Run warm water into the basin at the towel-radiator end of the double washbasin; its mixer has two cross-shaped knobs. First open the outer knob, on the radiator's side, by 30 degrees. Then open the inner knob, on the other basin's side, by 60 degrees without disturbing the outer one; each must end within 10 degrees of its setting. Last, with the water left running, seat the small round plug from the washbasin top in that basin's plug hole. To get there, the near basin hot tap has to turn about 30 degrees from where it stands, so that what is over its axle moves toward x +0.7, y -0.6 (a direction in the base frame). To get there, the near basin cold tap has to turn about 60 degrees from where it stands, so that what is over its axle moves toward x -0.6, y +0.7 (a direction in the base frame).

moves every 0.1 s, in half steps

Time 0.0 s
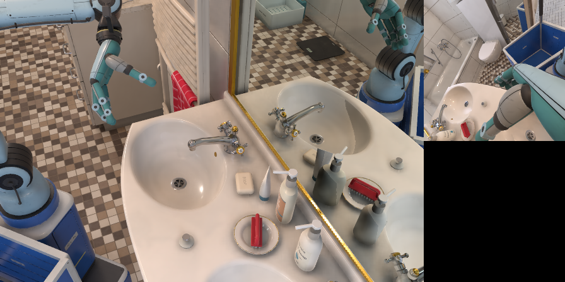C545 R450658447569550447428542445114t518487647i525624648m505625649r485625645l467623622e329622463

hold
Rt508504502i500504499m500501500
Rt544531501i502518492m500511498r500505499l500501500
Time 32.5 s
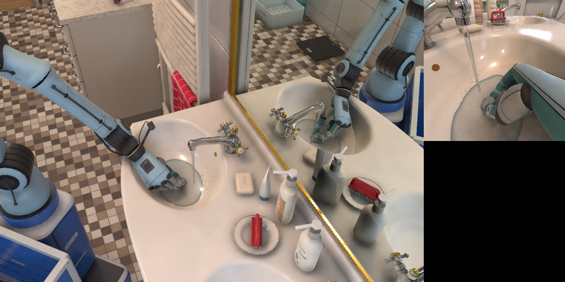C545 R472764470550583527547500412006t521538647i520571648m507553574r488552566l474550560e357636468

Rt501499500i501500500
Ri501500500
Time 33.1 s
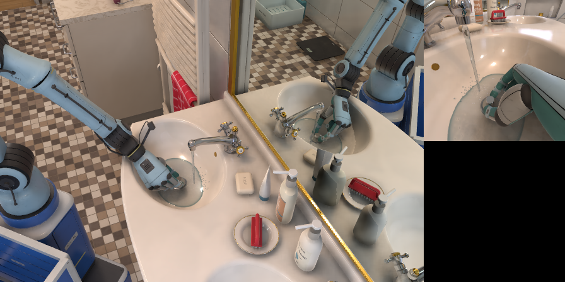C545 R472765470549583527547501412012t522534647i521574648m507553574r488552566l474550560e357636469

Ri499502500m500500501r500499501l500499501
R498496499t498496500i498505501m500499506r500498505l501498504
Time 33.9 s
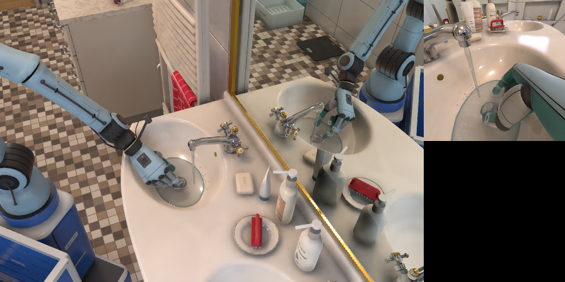C545 R470755469550582527547500412030t518523648i518589649m507551587r488549575l474547569e349632467

R495400450t500491500i500509500l501500502
R492394437t500491500i500509500r500499502
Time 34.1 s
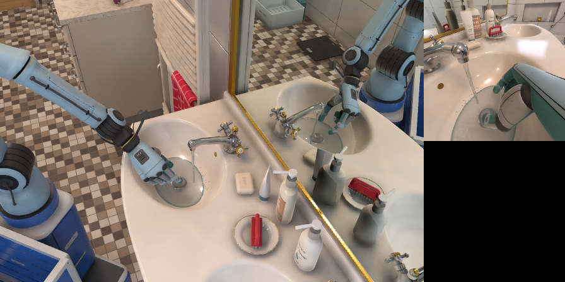C545 R470747465551582527547500412037t518518648i518594649m507552588r488549577l475547570e344629466

R492388431l500500501
R492386426
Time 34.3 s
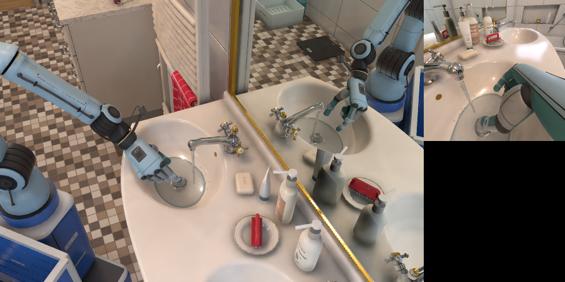C545 R469738460551582527547500412045t518513648i518599649m507552588r488548578l475547571e338626465

R492386424
R492386424
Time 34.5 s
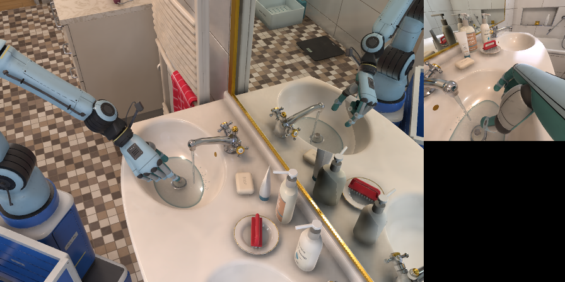C545 R468730454551582527547500412046t518512648i518599649m507552588r488548578l474547571e333623466

R493390429
R494398433
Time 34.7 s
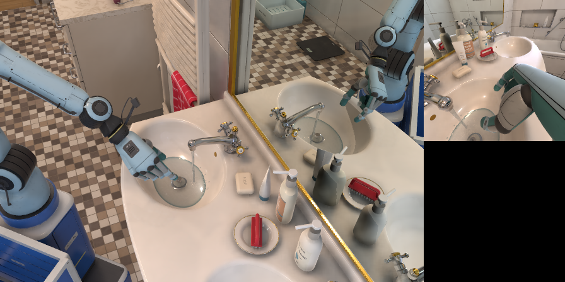C545 R468721448551582527547500412046t518512648i518599649m507552588r488548578l474547571e328622466

R494414446
R497432457
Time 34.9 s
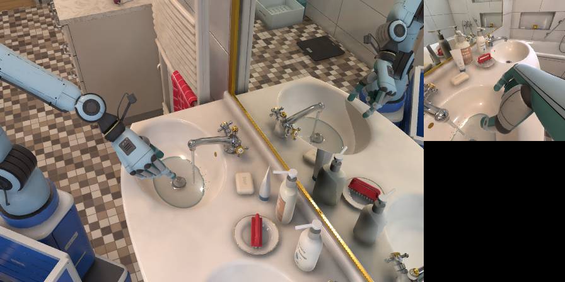C545 R467713443551582527547500412046t518512648i518600649m507552588r488548578l474547571e324622468

R498458474
hold
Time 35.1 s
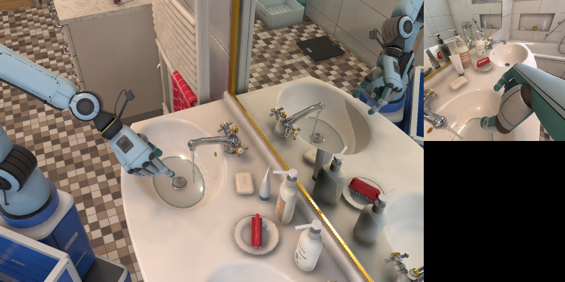C545 R467709441551582527547500412046t518512648i518600649m507552588r488548578l474547571e322622468

hold
hold
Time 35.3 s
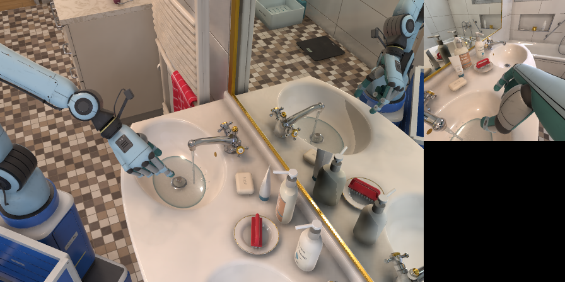C545 R467708440550582527547500412046t518512648i518600649m507552588r488548578l474547571e322622469

hold
hold
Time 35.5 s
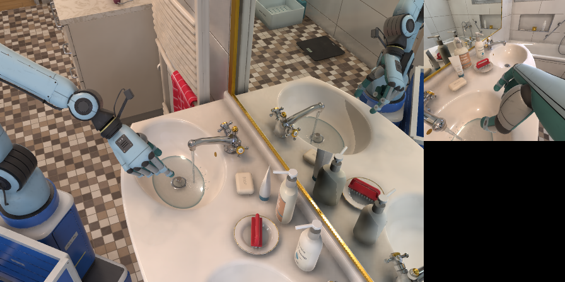C545 R467708440551582527547500412046t518512648i518600649m507552588r488548578l474547571e322622469

hold
hold
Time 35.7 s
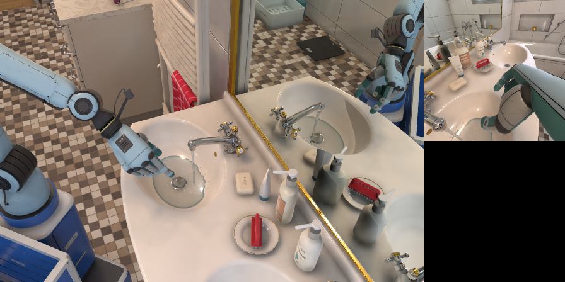C545 R467708440551582527547500412046t518512648i518600649m507552588r488548578l474547571e322622469

hold
hold
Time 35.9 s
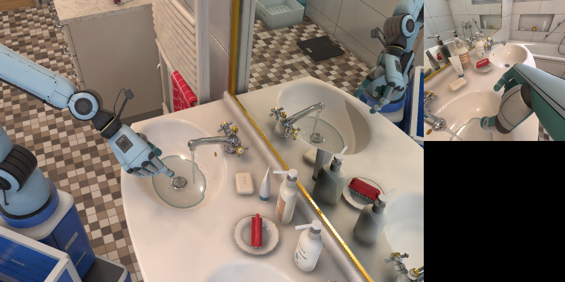C545 R467708440551582527547500412046t518512648i518600649m507552588r488548578l474547571e322622469

hold
hold
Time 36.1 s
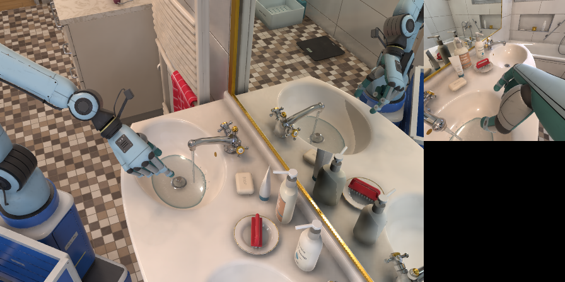C545 R467708440551582527547500412046t518512648i518600649m507552588r488548578l474547571e322622469

hold
hold
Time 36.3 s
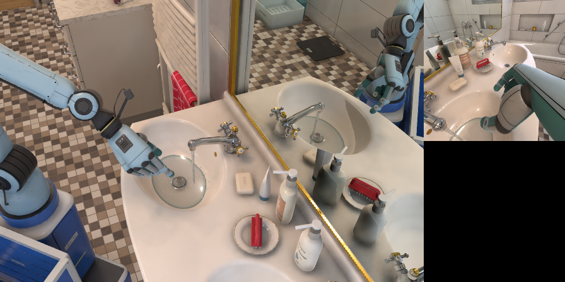C545 R467708440551582527547500412046t518512648i518600649m507552588r488548578l474547571e322622469

hold
hold
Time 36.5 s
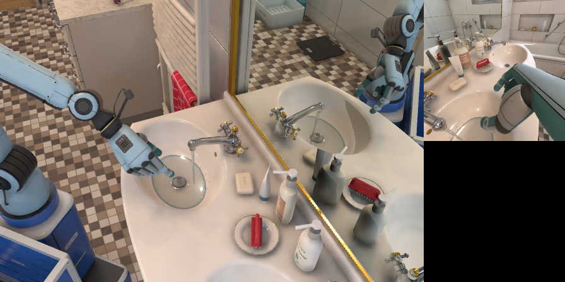C545 R467708440551582527547500412046t518512648i518600649m507552588r488548578l474547571e322622469

hold
hold
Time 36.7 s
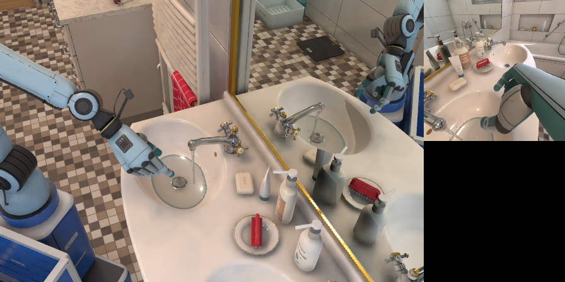C545 R467708440551582527547500412046t518512648i518600649m507552588r488548578l474547571e322622469

done
